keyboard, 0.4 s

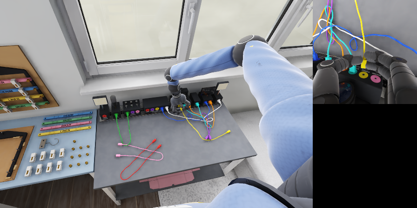R 226 903 736, 34 94 1, -92 33 -22, 3, tips 0 -17 159, 15 7 160, -15 12 160. Base. Head -16 49. Camera 961, 3 75 66, 100 -4 0

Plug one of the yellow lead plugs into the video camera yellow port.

> a3 f4 w13 k1 q1 x3
